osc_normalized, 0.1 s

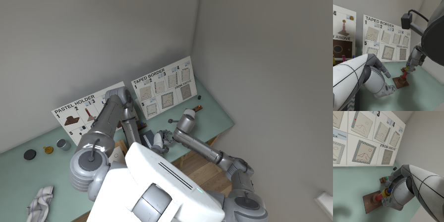R 553 -4 111, 0 -1 -100, 100 -4 0, 31, tips 15 27 134, 26 73 135, 7 74 135, -11 45 68. L 431 53 112, 49 -59 -64, -77 -64 0, 13, tips 15 -30 134, 17 -71 136, 7 -47 80, -11 -43 71. Base. Camera 57 -23 1139, 46 13 -88, 28 -96 0

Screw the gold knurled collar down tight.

[-0.001, 0.003, 0.001, -0.001, -0.001, 0.329, 0.41, 0.000, 0.000, 0.000, 0.000, 0.000, 0.000, 0.000, 0.000, 0.000, 0.001, -0.008, 0.007, 0.000, 0.000, 0.000, 0.000, 0.000, 0.000, 0.75, 0.000, 0.000, 0.000, 0.000, 0.000, 0.000, 0.000, 0.000, 0.000, 0.000, 0.000, 0.000, 0.000, 0.000, 0.000]
